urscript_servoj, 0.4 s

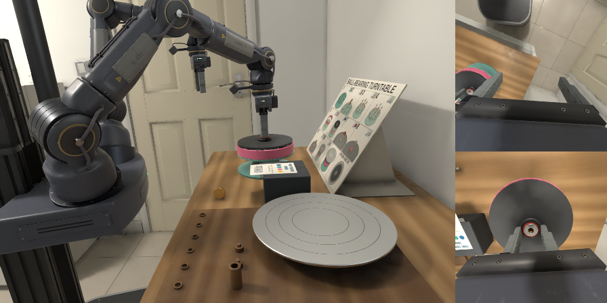R joints -33 58 -14 62 -7 69 43, 563 17 125, 0 0 -100, 27 96 0, 37. L joints -16 7 -12 98 -19 78 8, 402 264 266, 0 0 -100, 0 100 0, 110. Torso joints 466. Base. Camera 282 -843 329, 17 95 -28, 98 -20 -8
servoj([-0.5731, 1.0102, -0.2433, 1.0848, -0.1260, 1.2068, 0.7563]) # right
rq_move(170) # right
servoj([-0.2835, 0.1161, -0.2179, 1.7051, -0.3322, 1.3591, 0.1430]) # left
rq_move(0) # left
set_torso([0.466])
set_base([0.000, 0.000, 0.0000])

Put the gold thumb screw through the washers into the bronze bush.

servoj([-0.5787, 0.9149, -0.2532, 1.1536, -0.1040, 1.2464, 0.7972]) # right
rq_move(158) # right
set_base([0.000, 0.000, 0.0003])
